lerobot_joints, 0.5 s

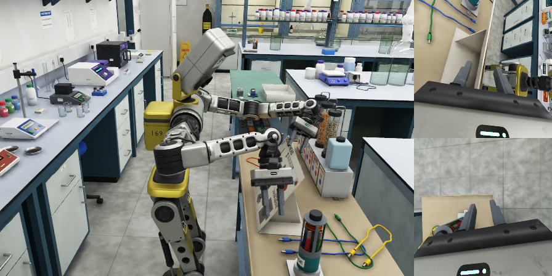R joints 34 101 -24 115 73 -100 -83, 331 -535 317, 8 -49 -87, -98 -17 0, 31. L joints 76 10 -53 47 105 -103 138, 514 14 278, -40 -63 -67, -87 4 49, 51. Torso joints 463. Base. Camera 148 -1373 886, -1 92 -38, 100 2 2
{"right_j1.pos": 33.7, "right_j2.pos": 100.8, "right_j3.pos": -23.8, "right_j4.pos": 115.3, "right_j5.pos": 72.9, "right_j6.pos": -100.0, "right_j7.pos": -83.4, "right_grip.pos": 28, "left_j1.pos": 76.0, "left_j2.pos": 10.5, "left_j3.pos": -52.5, "left_j4.pos": 47.3, "left_j5.pos": 104.9, "left_j6.pos": -103.0, "left_j7.pos": 138.3, "left_grip.pos": 46, "t1.pos": 463.3, "forward.pos": 0.0, "left.pos": 0.0, "turn_left.pos": 0.0}

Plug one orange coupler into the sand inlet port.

{"right_j1.pos": 33.7, "right_j2.pos": 100.8, "right_j3.pos": -23.9, "right_j4.pos": 115.3, "right_j5.pos": 72.9, "right_j6.pos": -99.9, "right_j7.pos": -83.4, "right_grip.pos": 28, "left_j1.pos": 72.0, "left_j2.pos": 9.8, "left_j3.pos": -53.3, "left_j4.pos": 52.4, "left_j5.pos": 103.5, "left_j6.pos": -99.4, "left_j7.pos": 140.2, "left_grip.pos": 10, "t1.pos": 463.3, "forward.pos": 0.1, "left.pos": 0.0, "turn_left.pos": 0.0}
